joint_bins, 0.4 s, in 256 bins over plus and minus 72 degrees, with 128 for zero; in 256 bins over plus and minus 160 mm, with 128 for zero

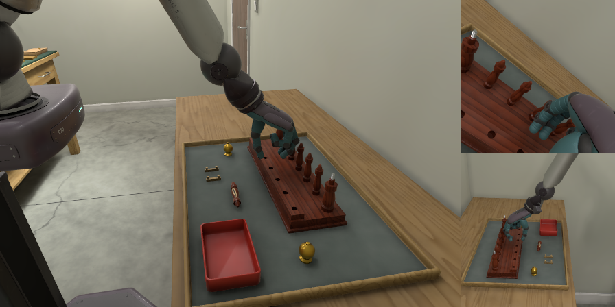R joints 8 42 7 110 11 -8 -17, 573 0 944, 0 0 -100, 100 1 0, 35, tips 15 22 124, 23 72 125, 6 72 125, -10 40 66, -21 39 60. Torso joints 781. Base. Camera 393 -567 1265, 13 87 -48, 99 -16 -2

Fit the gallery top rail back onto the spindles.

131 136 131 127 125 121 128 92 128 128 128 128 128 128 128 128 128 128 128 128 128 128 128 128 128 128 128
